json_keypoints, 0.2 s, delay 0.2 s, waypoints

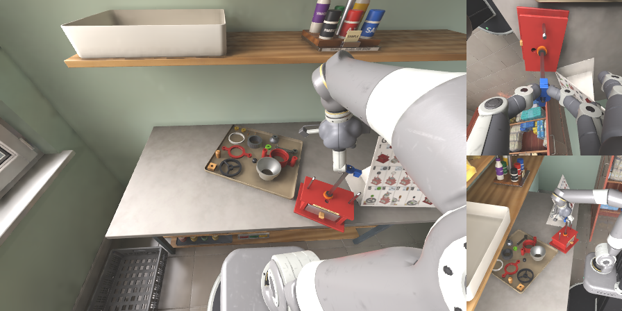R 347 -201 1097, -15 -40 -91, 89 -45 5, 8, tips 0 -17 175, 30 95 176, 0 14 177, -30 94 177. Base. Camera 19 153 1504, 68 -3 -73, -4 -100 0
{"arm": {"points": [364.8, -153.9, 1206.1, 334.4, -195.0, 1096.6, 359.7, -207.7, 1098.0], "thumb": [0.0, -17.4, 175.3], "index": [30.3, 95.3, 176.0], "middle": [0.0, 14.3, 177.4], "ring": [-30.3, 94.4, 176.5]}, "base": [0.0, 0.0, 0.000]}

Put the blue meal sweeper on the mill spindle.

{"arm": {"points": [364.7, -154.1, 1176.2, 338.1, -196.8, 1066.8, 356.0, -205.8, 1067.8], "thumb": [0.0, -7.6, 170.9], "index": [30.3, 95.0, 176.1], "middle": [0.0, -2.6, 170.5], "ring": [-30.3, 95.0, 176.1]}, "base": [0.8, 0.0, 0.000]}
